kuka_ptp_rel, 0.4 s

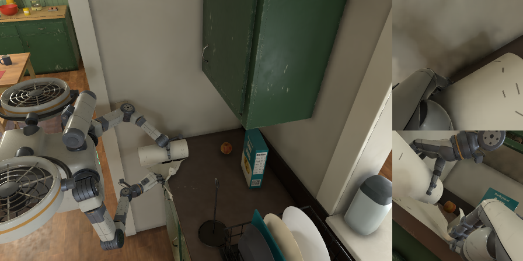R joints 11 18 -74 104 -70 -50 90, 381 96 931, 67 33 -67, 62 25 75, 0, tips 13 42 124, 22 53 127, 6 52 129, -13 50 123, -27 49 109. L joints 84 44 -105 98 51 -104 149, 472 287 977, 17 12 -98, -1 -99 -12, 93, tips 9 16 121, 20 -93 128, 3 -92 126, -12 -93 122, -28 -100 105. Torso joints 664. Camera 249 -1013 2107, 23 76 -60, 96 -29 1

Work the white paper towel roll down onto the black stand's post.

R: PTP_REL {A1 -0.43, A2 -0.07, A3 -0.13, A4 0.36, A5 -0.23, A6 -0.23, A7 -0.03}
R: GRIP(0.2)
L: PTP_REL {A1 0.06, A2 -0.09, A3 -0.43, A4 0.40, A5 -0.30, A6 -0.28, A7 0.04}
L: GRIP(77.2)
